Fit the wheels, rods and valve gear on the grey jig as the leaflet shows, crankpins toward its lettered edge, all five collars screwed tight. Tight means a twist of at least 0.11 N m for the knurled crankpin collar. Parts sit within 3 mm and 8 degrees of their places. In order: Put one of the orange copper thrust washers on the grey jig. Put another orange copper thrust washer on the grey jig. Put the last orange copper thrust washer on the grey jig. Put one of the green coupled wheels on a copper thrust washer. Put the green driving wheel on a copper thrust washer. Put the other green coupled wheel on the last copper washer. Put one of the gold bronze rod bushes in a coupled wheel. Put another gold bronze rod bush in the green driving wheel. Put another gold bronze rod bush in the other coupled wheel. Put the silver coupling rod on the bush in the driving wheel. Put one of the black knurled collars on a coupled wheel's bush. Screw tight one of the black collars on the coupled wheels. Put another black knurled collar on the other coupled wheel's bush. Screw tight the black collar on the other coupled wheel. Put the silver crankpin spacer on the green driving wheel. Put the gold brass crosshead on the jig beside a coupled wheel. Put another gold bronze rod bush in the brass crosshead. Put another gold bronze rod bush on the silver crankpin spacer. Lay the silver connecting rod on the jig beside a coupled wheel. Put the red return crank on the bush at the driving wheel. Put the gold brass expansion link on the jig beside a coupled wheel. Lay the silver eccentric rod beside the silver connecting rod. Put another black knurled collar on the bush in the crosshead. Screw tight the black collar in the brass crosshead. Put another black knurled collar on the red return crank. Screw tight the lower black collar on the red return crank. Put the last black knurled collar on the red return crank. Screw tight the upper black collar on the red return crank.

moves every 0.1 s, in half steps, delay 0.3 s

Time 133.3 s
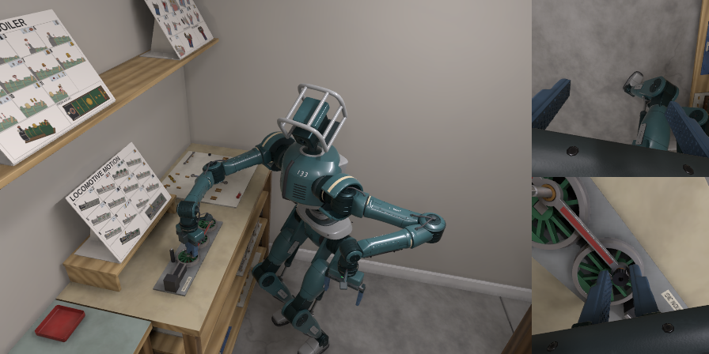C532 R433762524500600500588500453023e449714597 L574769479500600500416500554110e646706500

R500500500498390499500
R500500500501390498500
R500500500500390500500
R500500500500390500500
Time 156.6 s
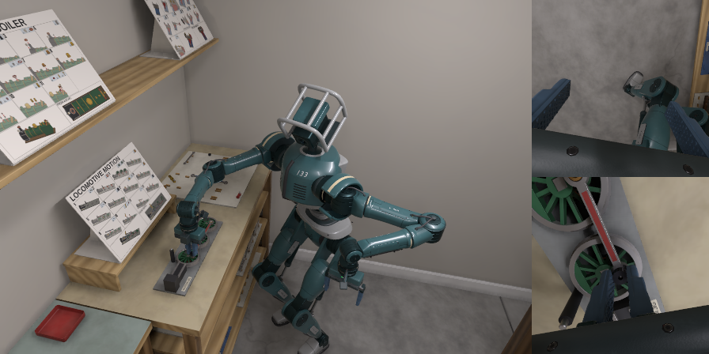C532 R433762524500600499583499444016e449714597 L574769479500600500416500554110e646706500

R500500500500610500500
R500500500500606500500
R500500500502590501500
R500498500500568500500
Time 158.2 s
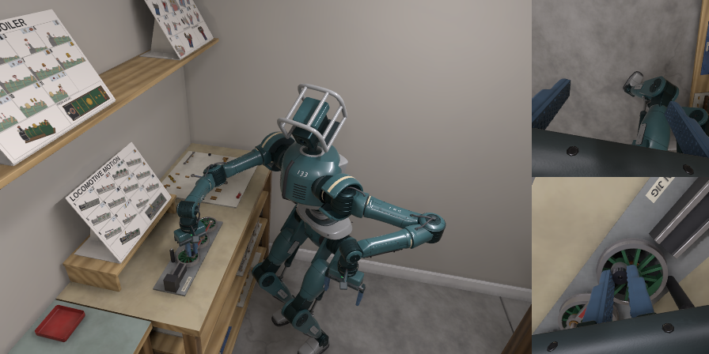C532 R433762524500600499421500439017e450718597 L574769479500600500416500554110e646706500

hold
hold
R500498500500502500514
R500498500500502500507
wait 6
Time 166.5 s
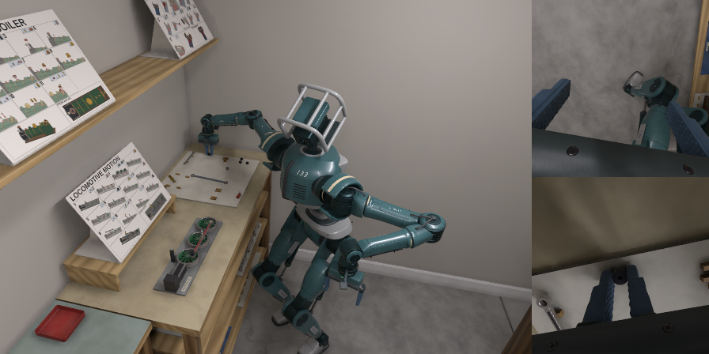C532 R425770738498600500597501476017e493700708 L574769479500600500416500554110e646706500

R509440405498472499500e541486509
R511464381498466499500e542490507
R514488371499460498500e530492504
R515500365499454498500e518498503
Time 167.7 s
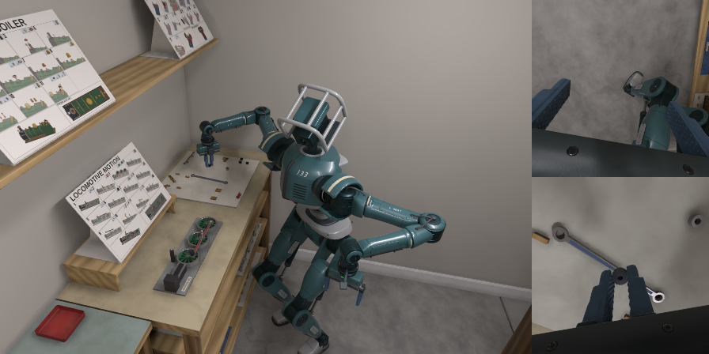C532 R433754676499600500585501553017e501696710 L574769479500600500416500554110e646706500

R513500365498440499500
R513502365498442499500
R514502369498444499500
R514500369500444500500
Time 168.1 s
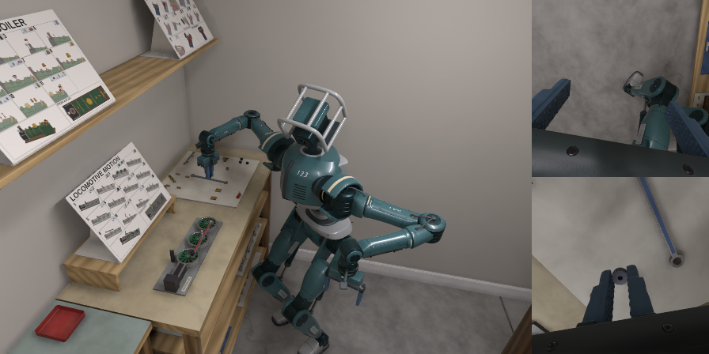C532 R437754645499600500550501587017e482701704 L574769479500600500416500554110e646706500

R515500367500448500500
R512500369500452500500e401526397
R512500371500456500500e413520392
R512500377498462499500e428514392
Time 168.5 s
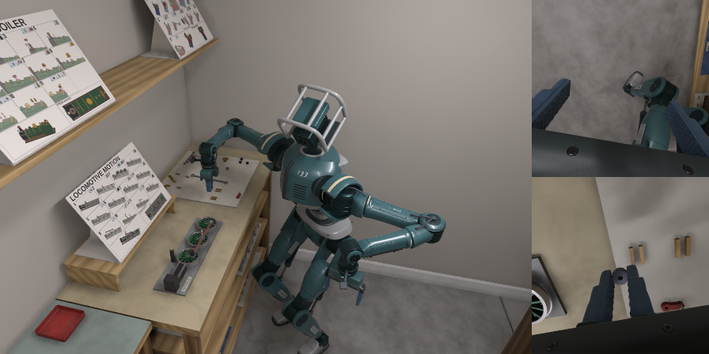C532 R440754621499600500516500599017e466706694 L574769479500600500416500554110e646706500

R514502388498468499500
R511502404499476502500
R510502416499482502500
R508508432498486499500
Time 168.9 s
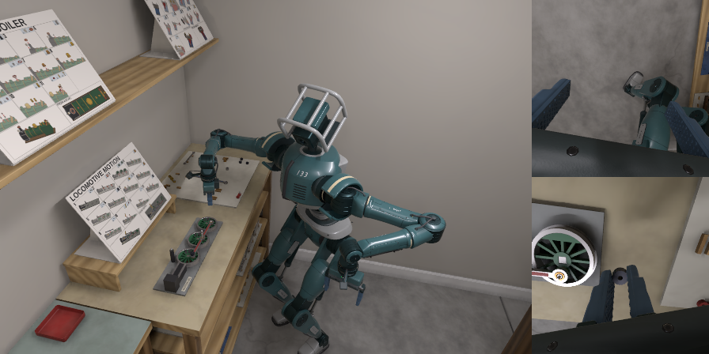C532 R443755595500600500486500599017e448711671 L574769479500600500416500554110e646706500

R504512447498490499500
R502516469
R501518488
hold
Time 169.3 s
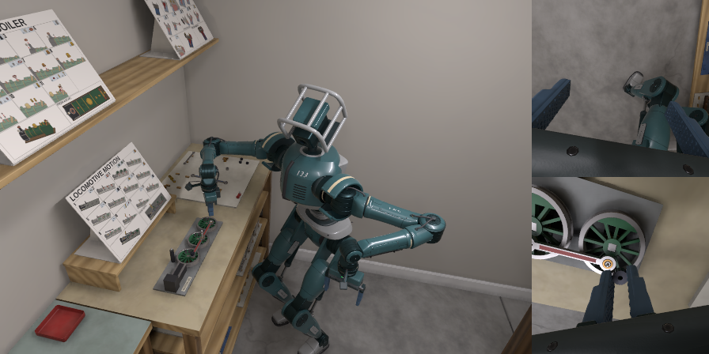C532 R445755578499600500473500596017e442713653 L574769479500600500416500554110e646706500

R499506502
hold
R500502500
R500500500500498500500
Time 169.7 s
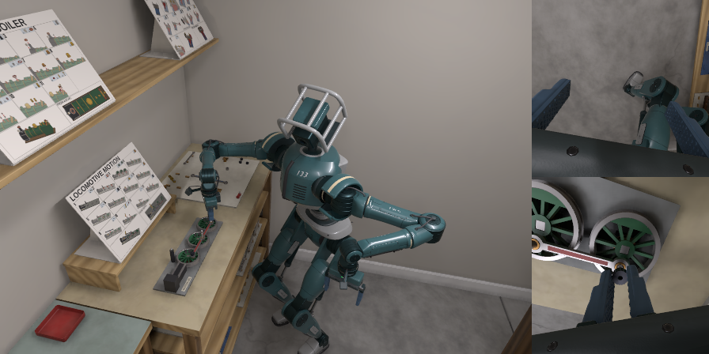C532 R445758575499600499472501596017e441715649 L574769479500600500416500554110e646706500

hold
hold
R500500500
R500504500500502500500
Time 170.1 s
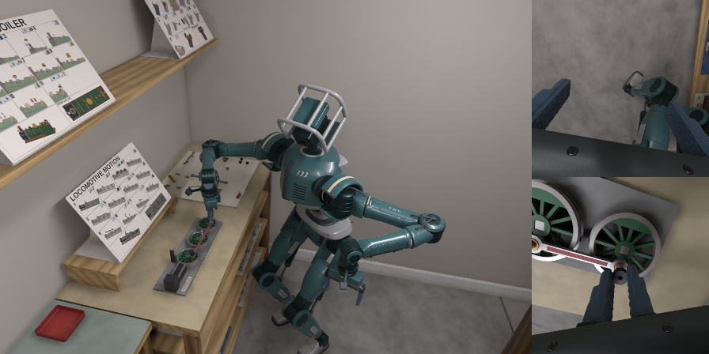C532 R445759575499600499472501596017e441715650 L574769479500600500416500554110e646706500

R502508499
R502510499
R501508498
R500508500
R500508500
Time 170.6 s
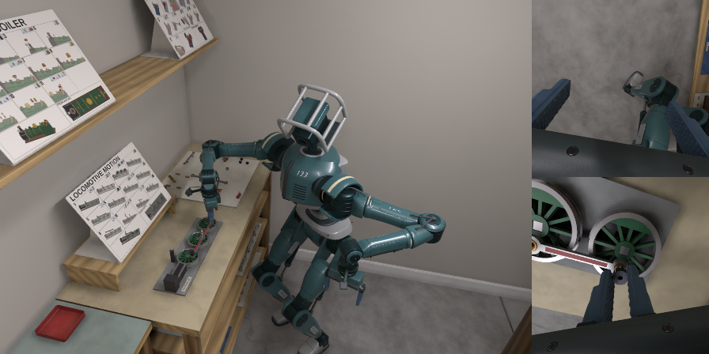C532 R446760575499600499472500596017e441716650 L574769479500600500416500554110e646706500

R499508502
R500508500
hold
R500504500
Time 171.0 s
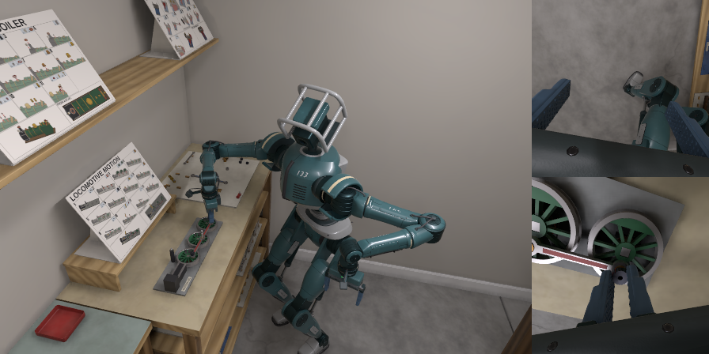C532 R445761575499600499472500596017e441716650 L574769479500600500416500554110e646706500

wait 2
R500504500500546500500
R500504500500592500500
R500504500500614500500
R500504500500614500500
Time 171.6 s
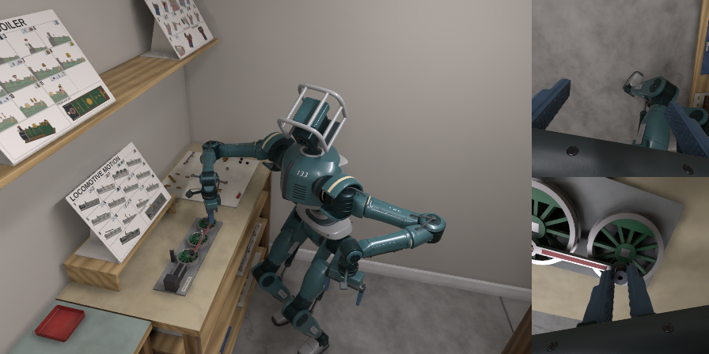C532 R445762575499600499475501597017e441716650 L574769479500600500416500554110e646706500

R500504500500614500500
R500504500500618500500
R500504500500616500500
R500504500500616500500e501502498
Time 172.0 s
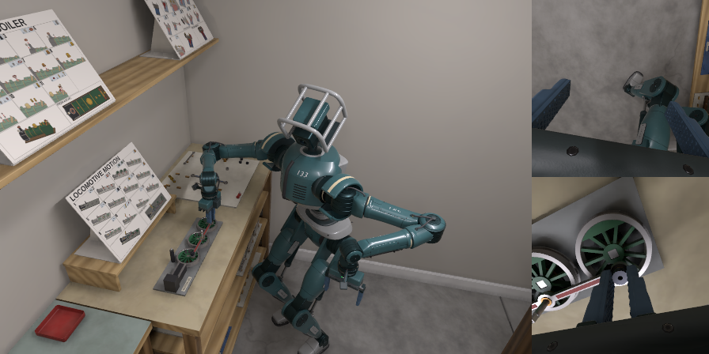C532 R445762575499600499552501586017e441718649 L574769479500600500416500554110e646706500

R500502500498614499500
R500502500498616499500
R500502500500618500500
R500502500500616500500
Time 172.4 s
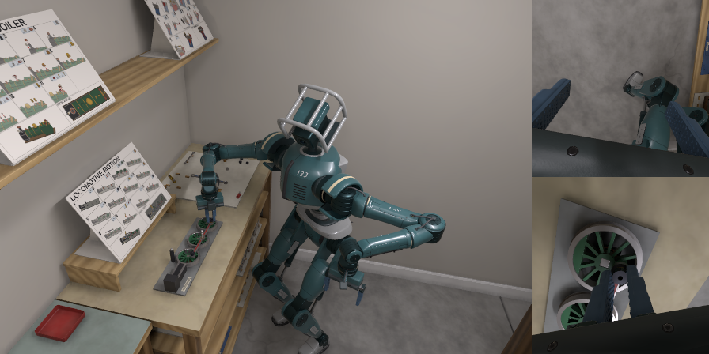C532 R445762575499600500598501520017e442719649 L574769479500600500416500554110e646706500

R500502500500614500500
R500502500500616500500
R500502500500614500500
R500502500500614500500
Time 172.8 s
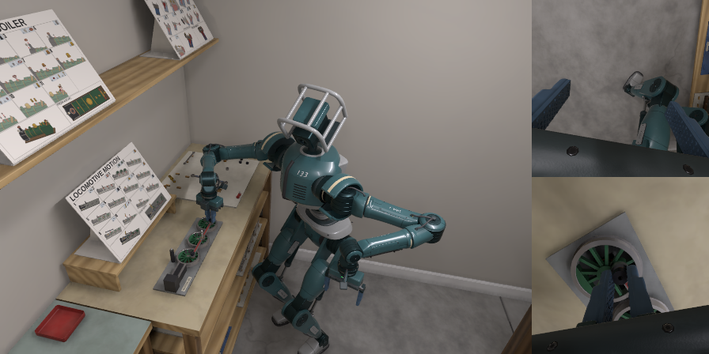C532 R445762575499600499574500433017e442721649 L574769479500600500416500554110e646706500

R500502500500614500500e500502500
R500502500500614500500
R500502500500616500500
R500502500500616500500
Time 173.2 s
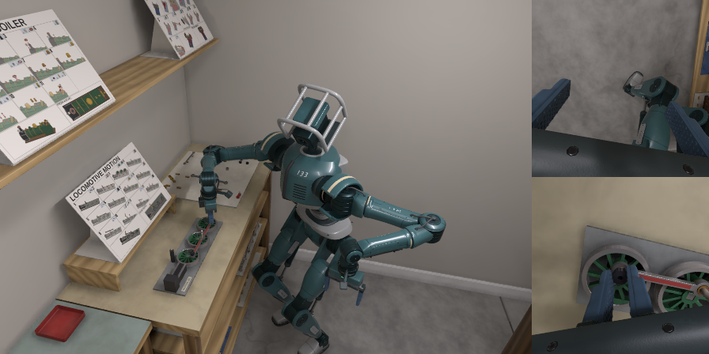C532 R445762575499600500502500400017e442722649 L574769479500600500416500554110e646706500

R502502501500614500500
R502500501500606500514
R500500500500564500506
R500500500500514500500
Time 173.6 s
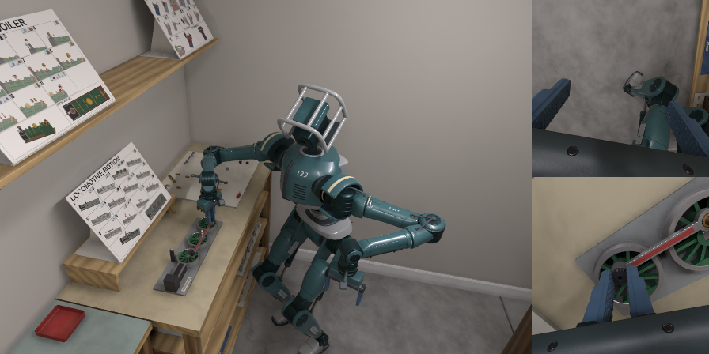C532 R445762575499600499427499431017e442724649 L574769479500600500416500554110e646706500

R500500500500456500500
R500500500500414500500
R500500500500394500500
R500500500500388500500
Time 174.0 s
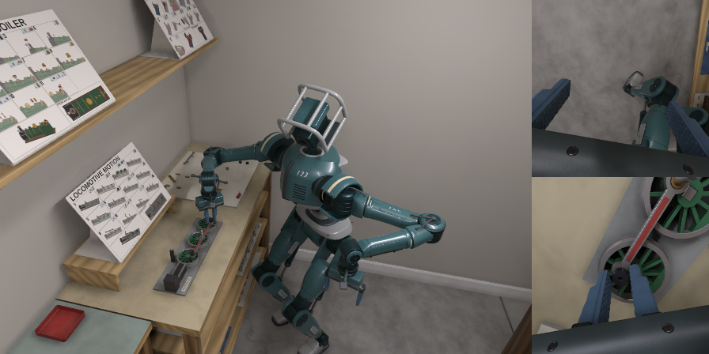C532 R445762575499600499414499449023e443724649 L574769479500600500416500554110e646706500

R500500500500388500500
R500500500500388500500
R500500500500388500500
R500500500500388500500
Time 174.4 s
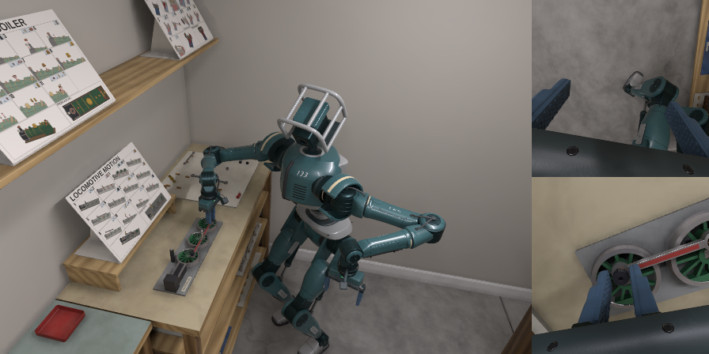C532 R445762575499600499482499402023e442723649 L574769479500600500416500554110e646706500

R500500500500390500500
R500500500500390500500
R500500500500388500500
R500500500500388500500e498486499
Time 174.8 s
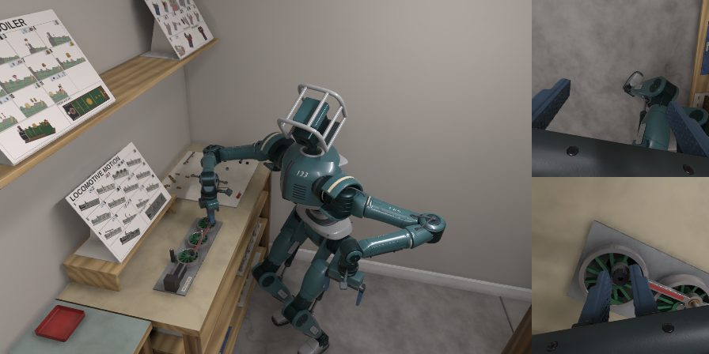C532 R445762575499600499558500418023e442721649 L574769479500600500416500554110e646706500

R500500500500390500500
R500500500500390500500
R500502500500388500500
R500500500500388500500
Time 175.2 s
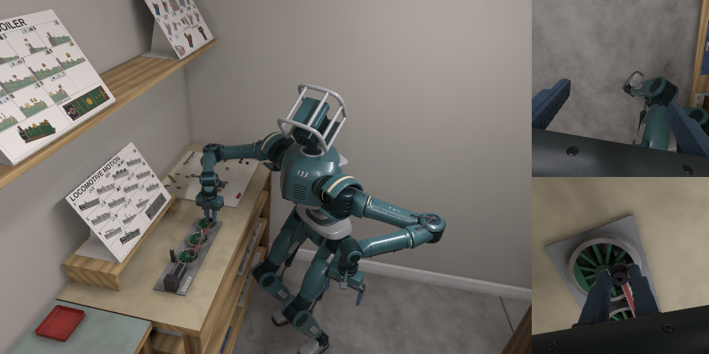C532 R445762575499600499599501484023e442719649 L574769479500600500416500554110e646706500

R500500500500390500500
R500500500501388498500
R500500500501388498500
R500500500500390500500
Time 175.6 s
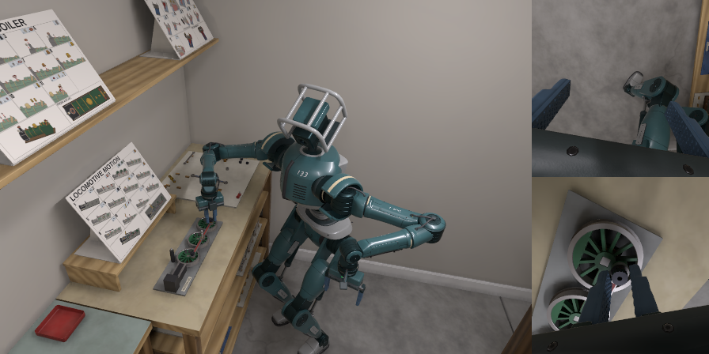C532 R445762575499600499586501552023e442719650 L574769479500600500416500554110e646706500

R500500500500390500500
R500500500500390500500
R500500500500388500500
R500500500500388500500
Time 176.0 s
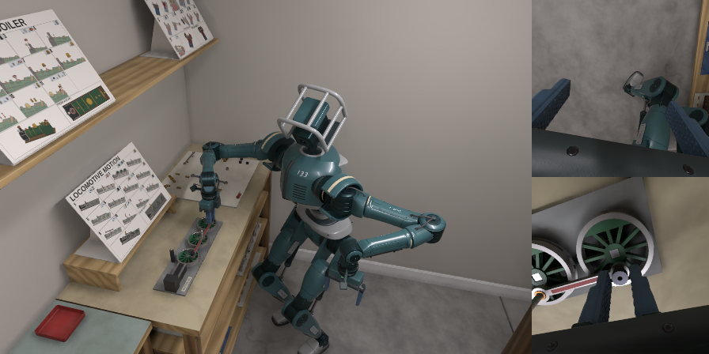C532 R445762575499600499513501599023e441717650 L574769479500600500416500554110e646706500

R500500500500388500500
R500500500500388500500
R500500500500388500500
R500500500500394500489
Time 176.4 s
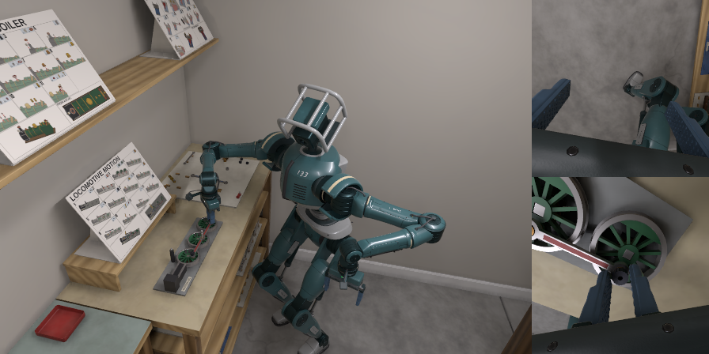C532 R445762575499600499446500584023e441717650 L574769479500600500416500554110e646706500

R500500500500432500500e499488498
R500500500500468500500
hold
hold
